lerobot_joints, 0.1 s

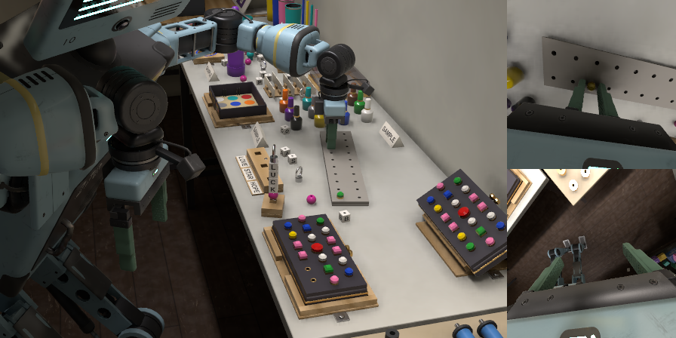R joints 24 118 34 131 -53 89 -129, 332 -314 260, 0 0 -100, 0 -100 0, 110. L joints 106 73 -81 94 86 -86 34, 492 480 26, -1 0 -100, 23 -97 0, 23. Torso joints 355. Base. Camera 670 -1060 827, -21 84 -50, 97 24 0
{"right_j1.pos": 23.6, "right_j2.pos": 118.1, "right_j3.pos": 33.9, "right_j4.pos": 130.7, "right_j5.pos": -52.7, "right_j6.pos": 89.2, "right_j7.pos": -129.2, "right_grip.pos": 100, "left_j1.pos": 106.3, "left_j2.pos": 72.9, "left_j3.pos": -80.9, "left_j4.pos": 93.8, "left_j5.pos": 85.7, "left_j6.pos": -85.9, "left_j7.pos": 33.8, "left_grip.pos": 21, "t1.pos": 355.5, "forward.pos": 0.0, "left.pos": 0.0, "turn_left.pos": 0.0}

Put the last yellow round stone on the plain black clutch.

{"right_j1.pos": 23.6, "right_j2.pos": 118.1, "right_j3.pos": 33.9, "right_j4.pos": 130.7, "right_j5.pos": -52.7, "right_j6.pos": 89.2, "right_j7.pos": -129.2, "right_grip.pos": 100, "left_j1.pos": 106.3, "left_j2.pos": 72.9, "left_j3.pos": -80.9, "left_j4.pos": 93.8, "left_j5.pos": 85.7, "left_j6.pos": -85.9, "left_j7.pos": 33.8, "left_grip.pos": 0, "t1.pos": 355.5, "forward.pos": 0.0, "left.pos": 0.2, "turn_left.pos": 0.0}
